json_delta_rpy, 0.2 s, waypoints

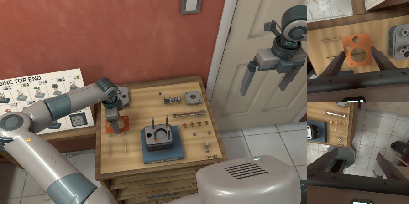R 454 -258 384, 0 0 -100, 0 -100 0, 128. L 583 291 73, 0 0 -100, 100 1 0, 87. Base. Camera -5 151 1017, 59 -4 -81, -12 -99 -4

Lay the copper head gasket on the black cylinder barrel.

{"right": {"position": {"x": 0.1, "y": -0.2, "z": -0.1}}, "left": {"position": {"x": -19.8, "y": -28.7, "z": 68.1}, "rotation": {"roll": 0.1, "pitch": 0.1, "yaw": -0.1}, "grip": 0.63}, "base": {"forward": 0.0, "left": -0.1, "turn_left": 0.0}}
